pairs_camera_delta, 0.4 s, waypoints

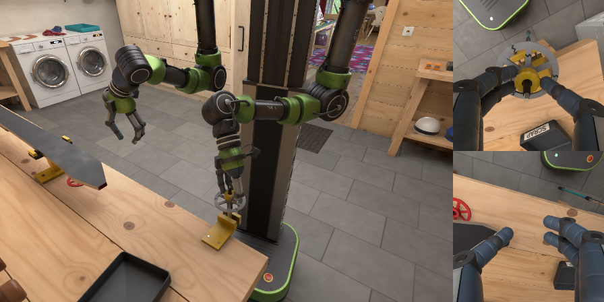R -307 -46 792, 0 83 56, 97 13 -20, 38, tips 0 -28 146, 12 27 147, -12 27 147. L 11 117 700, 0 83 56, 40 51 -76, 28, tips 0 23 144, 12 -21 146, -12 -23 146. Base. Camera 612, 0 -83 -56

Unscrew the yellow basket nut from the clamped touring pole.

R: grip=+1 thumb thumb_x=+0 thumb_y=+0 thumb_z=+0 index index_x=+0 index_y=+0 index_z=+0 middle middle_x=+0 middle_y=+0 middle_z=+0 | L: position x=-1 y=+0 z=+0 rotation rx=-0.1 ry=+0.0 rz=+0.0 grip=+59 thumb thumb_x=+0 thumb_y=+34 thumb_z=+1 index index_x=+0 index_y=-30 index_z=+1 middle middle_x=+0 middle_y=-32 middle_z=+0 | base forward=+0 left=+0 turn_left=+0.0
